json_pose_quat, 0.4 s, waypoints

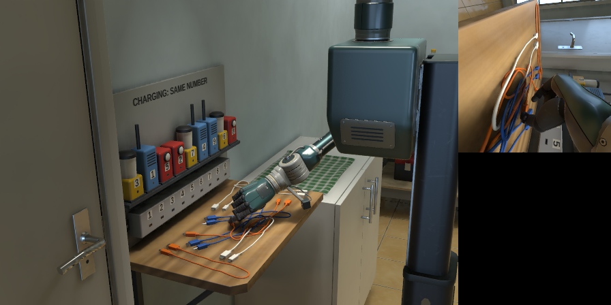R 438 -128 27, 75 7 -65, 0 99 10, 17, tips 24 24 124, 15 66 126, 7 45 64, -10 42 57, -22 42 52. Base. Camera -146 1043 625, 43 -85 -29, -90 -44 -3
{"arm": {"position": [0.438, -0.128, 0.027], "rotation": [0.413, 0.022, 0.909, 0.046], "gripper": 0.017, "thumb": [0.024, 0.024, 0.124], "index": [0.015, 0.066, 0.126], "middle": [0.007, 0.045, 0.064], "ring": [-0.010, 0.042, 0.057], "little": [-0.022, 0.042, 0.052]}, "base": [0.000, 0.000, 0.000]}

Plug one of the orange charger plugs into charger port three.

{"arm": {"position": [0.419, -0.125, 0.049], "rotation": [0.430, 0.011, 0.903, -0.001], "gripper": 0.012, "thumb": [0.016, 0.028, 0.124], "index": [0.015, 0.066, 0.125], "middle": [0.007, 0.044, 0.069], "ring": [-0.010, 0.041, 0.064], "little": [-0.022, 0.039, 0.058]}}
